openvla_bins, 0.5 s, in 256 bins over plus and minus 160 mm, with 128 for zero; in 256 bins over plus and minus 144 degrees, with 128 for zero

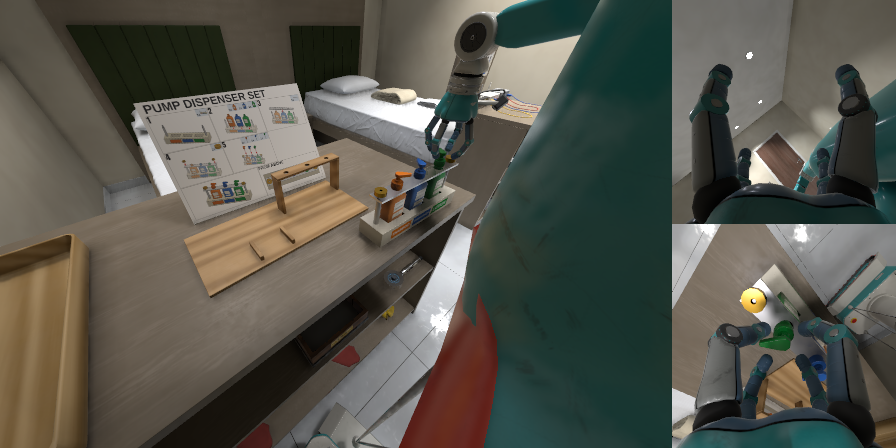R 263 -181 550, 0 74 67, -75 45 -49, 44, tips 0 -28 123, 29 0 123, 0 29 123, -29 0 123. L -185 -164 -241, 81 -35 -47, -3 78 -62, 126, tips 0 73 123, 73 0 123, 0 -73 123, -73 0 123. Base. Head -52 41. Camera 1178, 0 -75 -66

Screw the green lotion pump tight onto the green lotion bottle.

128 142 141 128 128 128 62 128 135 128 121 128 128 128 121 128 134 128 128 128 128 128 128 128 128 255 128 128 128 128 128 128 128 128 128 128 128 128 128 128 128 128 128
